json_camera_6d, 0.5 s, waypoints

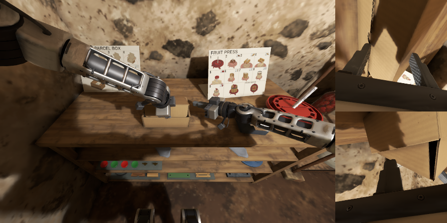R 140 -39 558, -72 -22 66, -65 54 -54, 0. L 4 -15 520, 20 21 96, 0 -98 22, 69. Base. Head 0 45. Camera 1279, 0 -71 -71
{"right": {"position": [0.140, -0.039, 0.558], "rotation": [0.234, 0.815, 0.530, -0.650, 0.537, -0.538], "gripper": 0.000}, "left": {"position": [0.004, -0.015, 0.520], "rotation": [-0.979, 0.049, 0.198, -0.005, -0.976, 0.217], "gripper": 0.069}, "base": [0.000, 0.000, 0.000], "head": [-0.001, 0.786]}

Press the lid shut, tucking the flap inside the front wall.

{"right": {"position": [0.156, -0.037, 0.548], "rotation": [0.236, 0.815, 0.530, -0.648, 0.538, -0.539], "gripper": 0.000}, "left": {"position": [0.004, 0.003, 0.524], "rotation": [-0.979, 0.091, 0.183, -0.002, -0.900, 0.436], "gripper": 0.072}, "base": [0.000, 0.000, 0.000], "head": [0.000, 0.785]}
